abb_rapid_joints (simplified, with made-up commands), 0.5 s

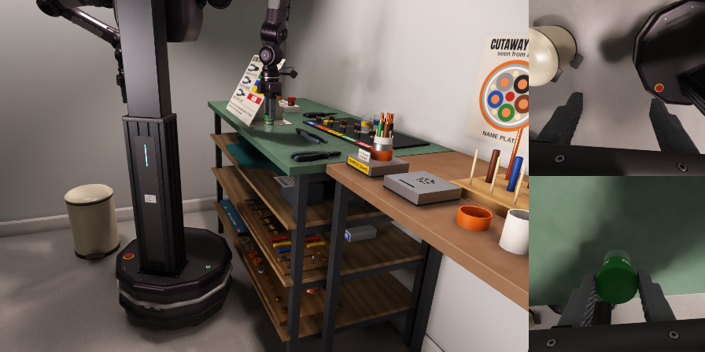R joints 29 128 -130 131 4 -9 126, -29 -434 929, 0 0 -100, -87 -50 0, 40. L joints 63 81 -107 133 -57 -32 102, 232 280 903, 0 0 -100, -50 -87 0, 66. Torso joints 852. Base. Camera -1352 -658 1187, 92 17 -35, 18 -98 2
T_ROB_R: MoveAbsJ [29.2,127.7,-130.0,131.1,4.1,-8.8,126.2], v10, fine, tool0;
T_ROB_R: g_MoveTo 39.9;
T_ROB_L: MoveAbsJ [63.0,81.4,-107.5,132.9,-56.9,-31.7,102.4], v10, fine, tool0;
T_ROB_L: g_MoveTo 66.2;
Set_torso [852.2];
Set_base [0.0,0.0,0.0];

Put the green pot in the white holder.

T_ROB_R: MoveAbsJ [14.4,138.6,-121.4,138.6,7.0,-1.6,126.6], v150, fine, tool0;
T_ROB_R: g_MoveTo 0.7;
T_ROB_L: MoveAbsJ [63.0,81.4,-107.5,132.9,-56.8,-31.8,102.5], v10, fine, tool0;
Set_base [0.0,-0.1,0.0];
